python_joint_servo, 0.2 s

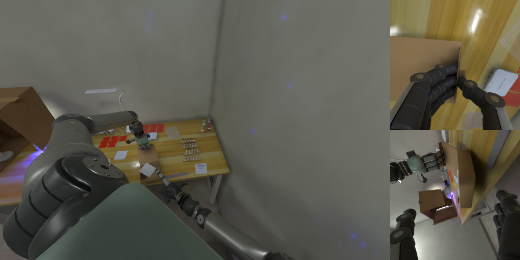R joints 32 -9 -103 64 7 4 -135, 268 404 861, 3 97 -24, -16 -23 -96, 126, tips 0 -75 145, 23 74 147, 0 74 147, -23 74 147. L joints 27 78 -56 66 -52 -6 -47, 395 708 827, 11 15 -98, 51 84 19, 0, tips 0 11 145, 23 -5 146, 0 -5 146, -23 -5 146. Torso joints 842. Camera 120 54 1573, 58 43 -69, 60 -80 0
right.servo_j([0.550, -0.152, -1.801, 1.123, 0.119, 0.077, -2.350])
right.gripper.move(0.126)
right.move_thumb(0.000, -0.075, 0.145)
right.move_index(0.023, 0.074, 0.147)
right.move_middle(0.000, 0.074, 0.147)
right.move_ring(-0.023, 0.074, 0.147)
left.servo_j([0.479, 1.355, -0.979, 1.154, -0.900, -0.111, -0.822])
left.gripper.move(0.000)
left.move_thumb(0.000, 0.011, 0.145)
left.move_index(0.023, -0.005, 0.146)
left.move_middle(0.000, -0.005, 0.146)
left.move_ring(-0.023, -0.005, 0.146)
torso.move(0.842)

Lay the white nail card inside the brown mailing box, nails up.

left.servo_j([0.478, 1.372, -0.981, 1.173, -0.822, -0.151, -0.877])
left.move_thumb(0.000, 0.005, 0.143)
left.move_index(0.023, -0.002, 0.145)
left.move_middle(0.000, -0.002, 0.145)
left.move_ring(-0.023, -0.002, 0.145)
